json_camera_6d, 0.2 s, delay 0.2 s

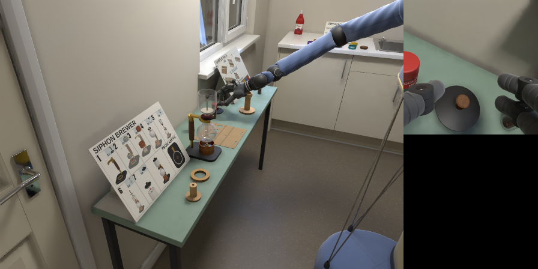R 110 -212 1720, -77 29 57, 19 -75 64, 63, tips 0 -43 177, 15 42 178, -15 42 178. Base. Camera 775, 0 -86 -50
{"arm": {"position": [0.110, -0.212, 1.720], "rotation": [-0.606, -0.601, -0.521, 0.192, -0.746, 0.638], "gripper": 0.063, "thumb": [0.000, -0.043, 0.177], "index": [0.015, 0.042, 0.178], "middle": [-0.015, 0.042, 0.178]}, "base": [0.000, 0.000, 0.000]}

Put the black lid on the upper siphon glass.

{"arm": {"position": [0.103, -0.194, 1.734], "rotation": [-0.606, -0.601, -0.521, 0.192, -0.746, 0.638], "gripper": 0.038, "thumb": [0.000, -0.030, 0.177], "index": [0.015, 0.029, 0.178], "middle": [-0.015, 0.029, 0.178]}, "base": [0.000, 0.000, 0.000]}
